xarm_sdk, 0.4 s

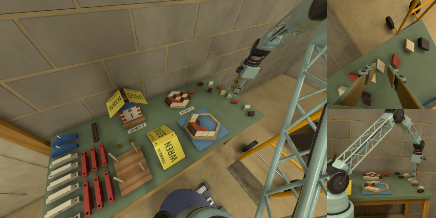R 937 124 68, -2 0 -100, -93 -36 1, 46. Base. Camera 45 250 671, 54 34 -77, 53 -85 0
arm.set_servo_cartesian([937.4, 123.8, 68.3, 179.3, 0.6, -69.1])
arm.set_gripper_position(223)
base.move(0.0, 0.0, 0.0)

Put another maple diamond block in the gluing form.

arm.set_servo_cartesian([940.6, 123.4, 65.9, 180.0, 0.0, -69.1])
base.move(0.0, 0.1, 0.0)
